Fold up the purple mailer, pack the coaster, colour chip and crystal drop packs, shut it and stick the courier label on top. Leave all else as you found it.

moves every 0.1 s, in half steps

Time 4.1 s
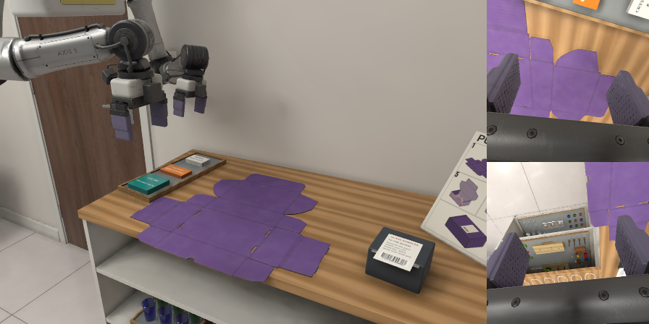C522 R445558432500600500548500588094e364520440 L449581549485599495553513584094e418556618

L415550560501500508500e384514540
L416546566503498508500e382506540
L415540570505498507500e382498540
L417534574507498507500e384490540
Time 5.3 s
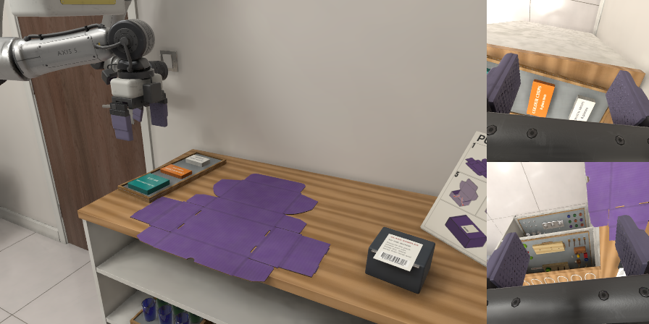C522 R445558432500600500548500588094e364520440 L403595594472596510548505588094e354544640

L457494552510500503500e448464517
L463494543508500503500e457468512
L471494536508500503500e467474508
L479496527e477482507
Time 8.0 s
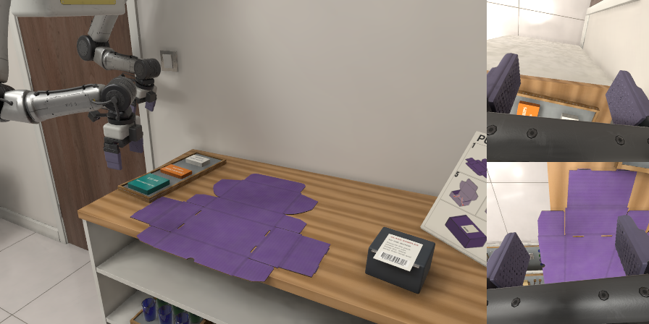C522 R415594483493599512529491595094e337552480 L395593604470594517548500588094e344536644

R410530585505502505500e419520600
R408524579505504505500e417510600
R405518573505504507500e417502600
R404510565503506510500e421492599
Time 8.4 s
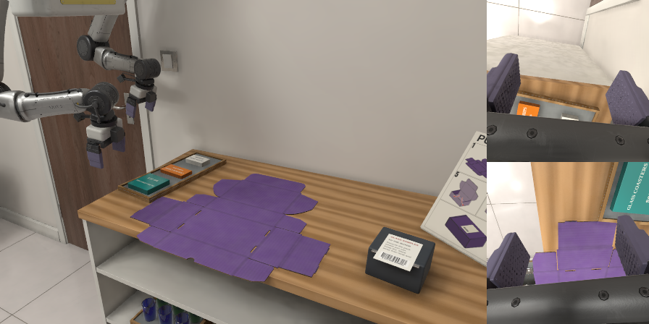C522 R396599500489598515532489594094e319555501 L395593604470594517548500588094e344536644

R405504559501508510500e422484597
R406498553501510510500e425476591
R407494547500510512500e431470586
R411490540500508512500e438464579
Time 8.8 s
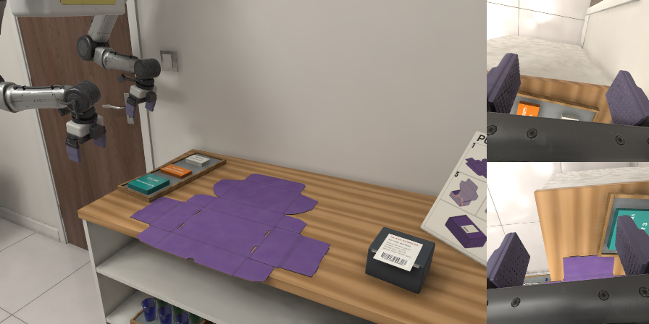C522 R376599511483597517539490592094e304550520 L395593604470594517548500588094e344536644

R416488534498508512500e445462574
R423486528498508512500e452462565
R430484523498508512500e459464558
R438484518497506510500e464464549
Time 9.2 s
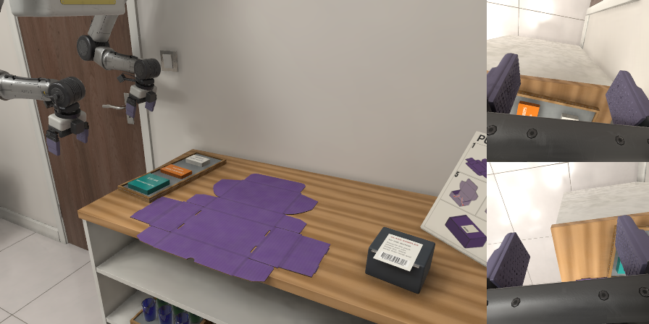C522 R360596518476596517544495589094e294542534 L395593604470594517548500588094e344536644

R446486515497506510500e471468542
R457488512497504508500e478474531
R469490510499504506500e485480524
R479494507499502504500e490486515
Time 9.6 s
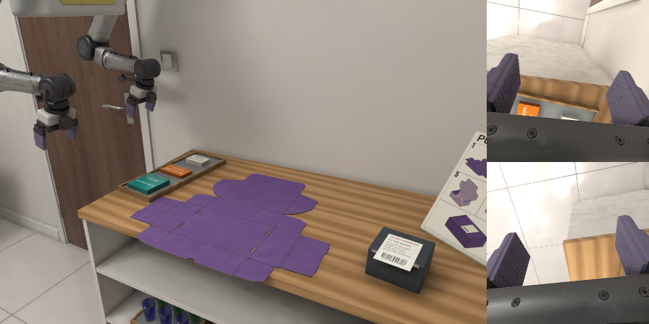C522 R350594520471594516548499588094e288536541 L395593604470594517548500588094e344536644

hold
R498498500500500502500
hold
R500500500
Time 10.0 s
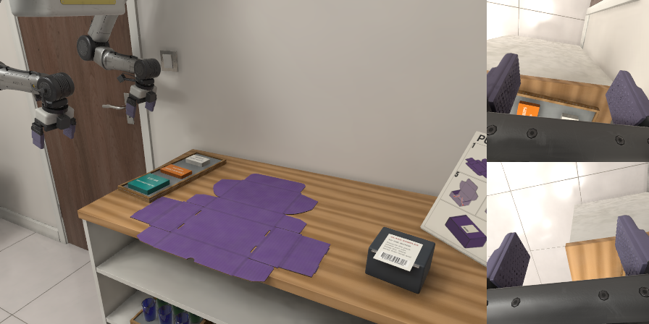C522 R349593521470594516548500588094e288536542 L395593604470594517548500588094e344536644

hold
B501500501
B503500506
B507500512
B511500520
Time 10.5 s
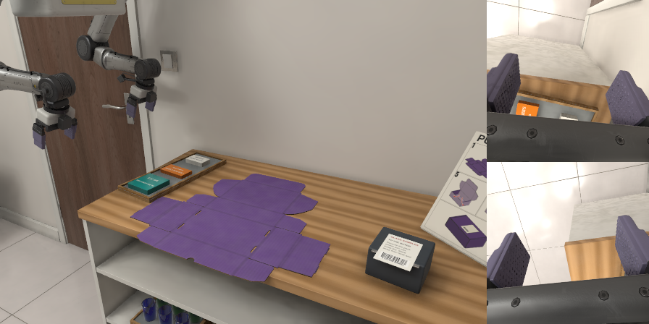C522 R351593520469594516547500588094e289536540 L395593604470594516547500588094e343536643

B515500527
B519499534
B524499541
B528498547
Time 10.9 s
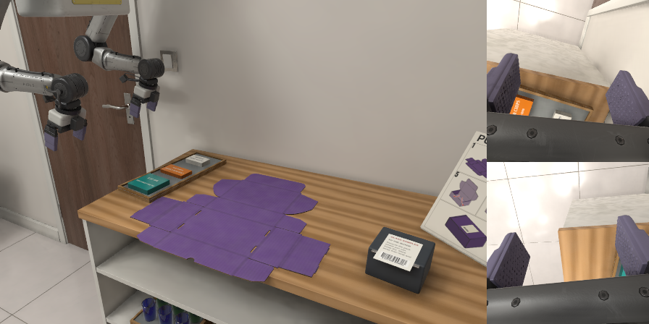C522 R362593515468594513538500592094e299536530 L398593603468594513539500592094e343536638

B532496553
B537495558
B541493564
B545489569
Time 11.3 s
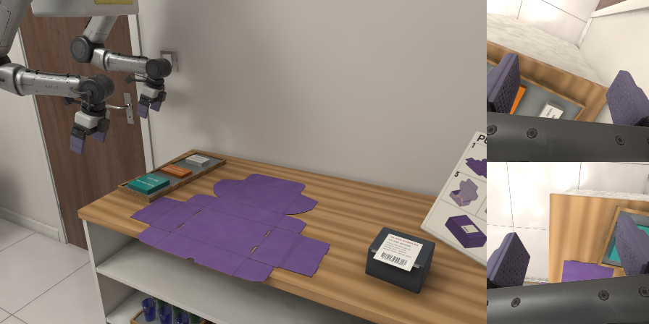C522 R384593509466594508522500597094e319536512 L405593601467594508523500597094e345536625

B548486573
B552483577
B554479581
B556474584
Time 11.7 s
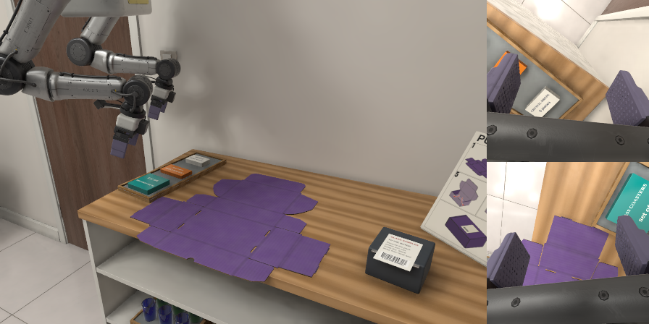C522 R414593499466594500501500600094e350536489 L414593595466594500501500600094e350536605

B556470585
B556465587
B555461588
B553457589
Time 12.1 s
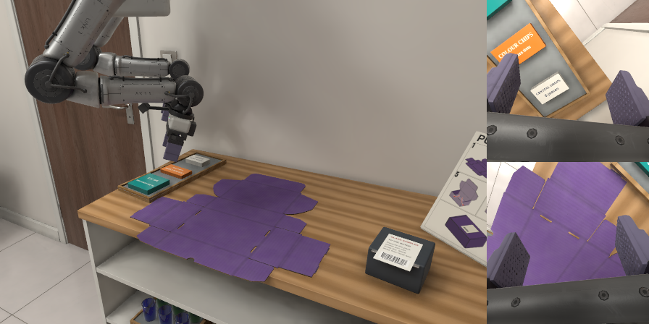C522 R449593491467594491476500597094e390536465 L425593583467594492476500597094e361536578

B550454589
B546451588
B542450586
B538449584
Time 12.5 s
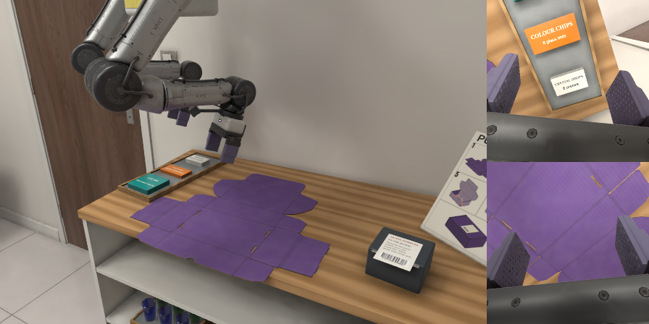C522 R483593485470594483452500588094e433536445 L438593568470594483452500588094e377536547

B533449582
B528450579
B523452575
B519455571
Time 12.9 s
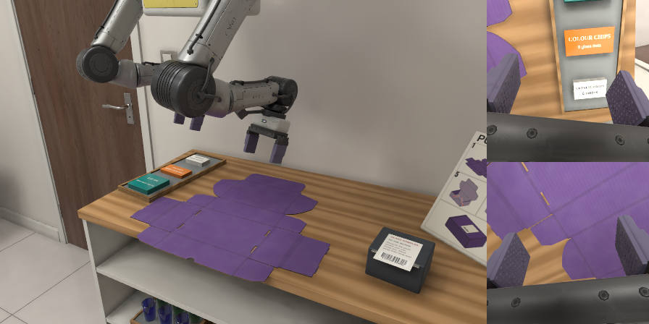C522 R512593483475594477433500574094e472536432 L448593553474594477433500575094e394536518

B515458567
B511461562
B508465556
B507470550
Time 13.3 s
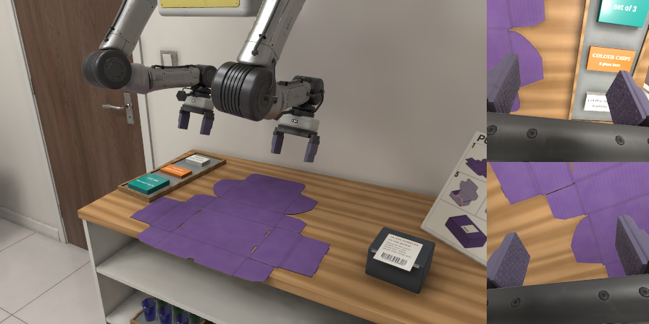C522 R531593482479594472421500561094e501536425 L456593540479594473421500561094e409536496

B505474543
B502478537
B501482531
B501486524
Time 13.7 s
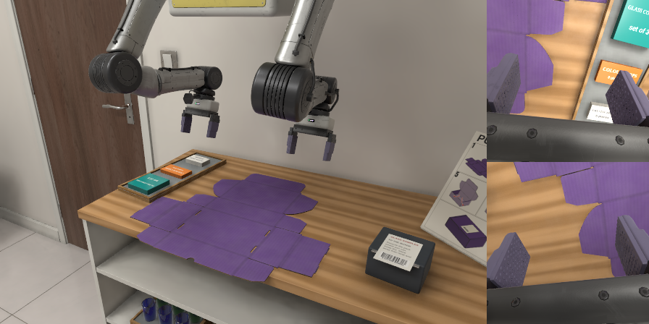C522 R541593482482594470414500552094e517536423 L460593532482594471415500552094e418536483

B501491516
B500495509
hold
hold
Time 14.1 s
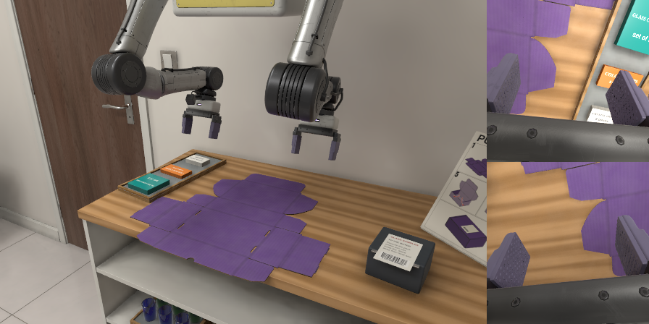C522 R544593483483594470413500549094e522536422 L461593529483594470413500549094e421536479

hold
R499520494505500495460 L496520497508500499460
R498542486511498490460 L489542491514500496460
R495564476512498486460 L482564484518500496460
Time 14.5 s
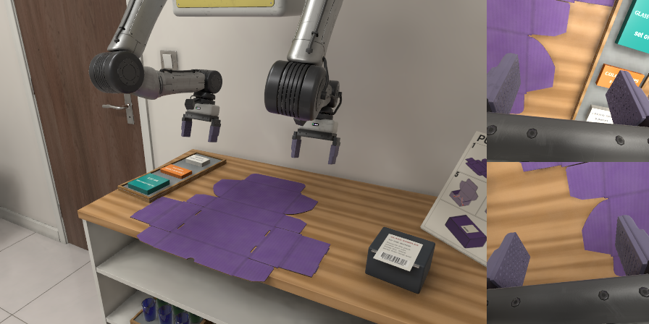C522 R544597482486595473413501549094e522534420 L460597529484595474413499549094e419534478

R497576476512498486500 L478576485518500496500
R497582474512500486500 L478582483518500496500
R497582474515500488460 L477582481518500496460
R494582473515498488460 L479582481520502495460
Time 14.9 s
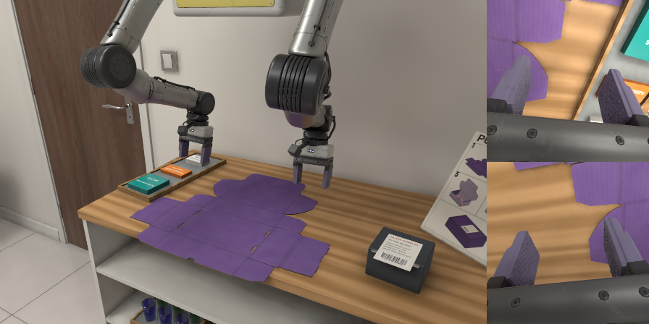C522 R543614477496598482413505549067e522531416 L456614525487598486413495549069e416531476

R497582474514498486460 L479582481520502495460
R497582474512498486460 L478582483518500496460
R495582476513498488460 L480582485518500496460
R498584482513498490461 L487584490516500496460
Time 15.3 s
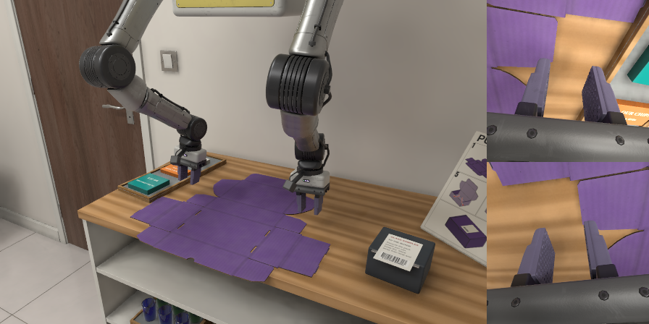C522 R542631471505599491413509548031e522531417 L451631522490599499413491549033e416531476

R499580490509500491500 L491580493512500496467
R500558498505500495500 L496558499
R498532502 L498532500502500500500
R502512498
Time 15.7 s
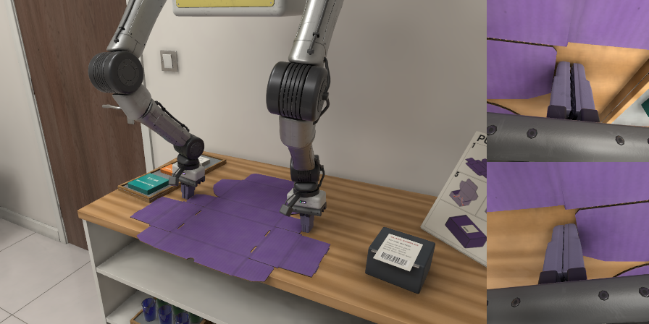C522 R541643470509600496413510548000e523535421 L451643520492600505413490548000e420535479

L494510503
hold
hold
R498506498 L502506498
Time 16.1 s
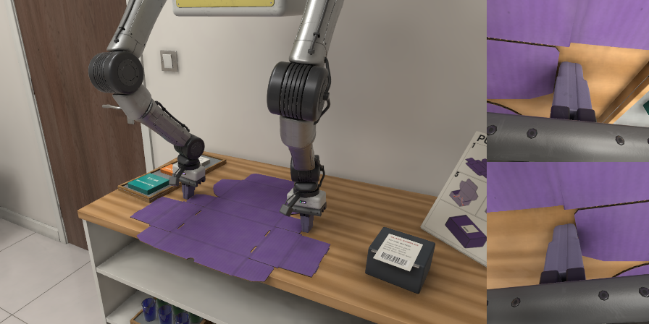C522 R541643470508600496413509548000e523535421 L451643520492600504413491548000e419535479

R492502501 L507500495
R492500503 L509494495
L509488495
R494500501 L506476497495500491500
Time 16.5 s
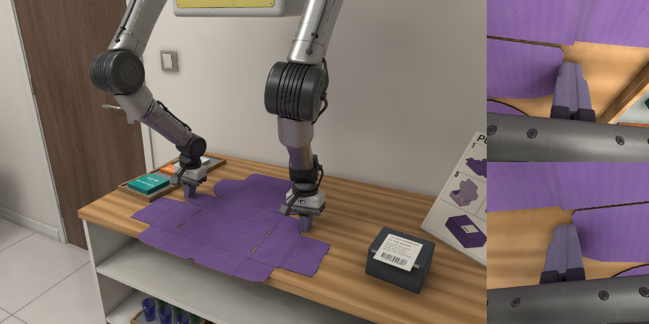C522 R541643471509599495413510548000e522535421 L452642520491599505413490548000e420534477

L509466495489500479500
L515458490484500468500
L524454485479500460500
L538456479479500460500
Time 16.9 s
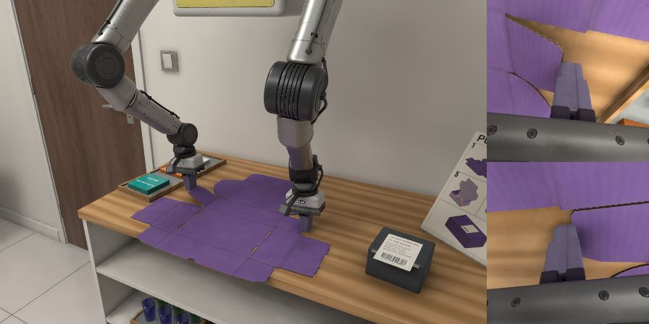C522 R541643470510599495413511548000e522535421 L455633518514599493413516548000e408530481

L551460473481500466500
L562472465486500474500
L562486463490500483500
L564500465495500491500
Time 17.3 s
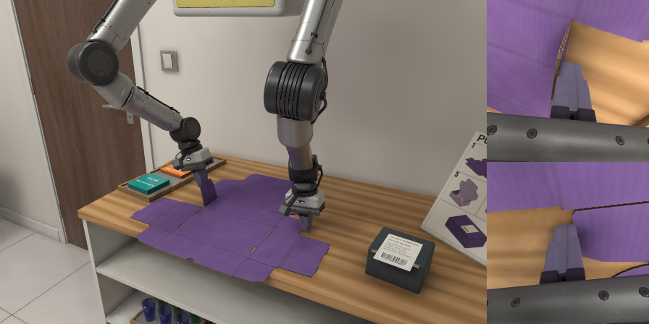C522 R541643471509599495413511548000e522535422 L467628511529594484417533545000e404529483

L564514465
L560528468500500500500
L549540473503500506500
R496500503 L536546481508500515500
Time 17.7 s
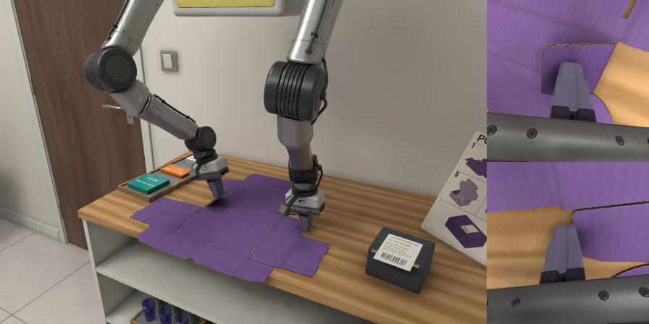C522 R541643471509599495413510548000e522535422 L478635505527595485417531546000e415533479

R494500503 L524546487513500522500
R493496505 L513534492513500522500
R489488506 L504520497511500519500
R489476506506500511500 L498508500506500511500
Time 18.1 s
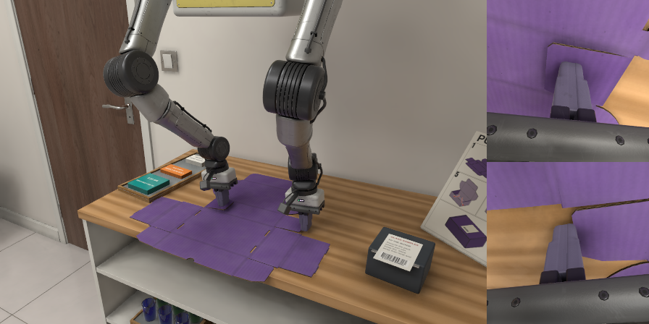C522 R541641471509599495413510548000e521534421 L481641504513599493413515548000e429535474

R485468508511502523500
R477460511519500534500
R470454516521500540500 L498506500500500500500
R455454524521500540500
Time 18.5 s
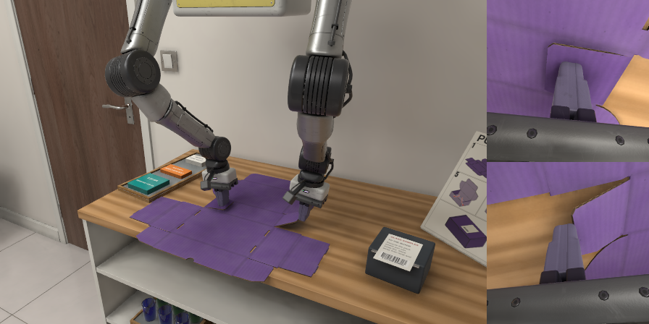C522 R538633472487599507413485548000e530531413 L481641504512599493413514548000e431535474

R443460530519500536500
R432474537516500528500
R426488538511500519500
R419508543508500511500
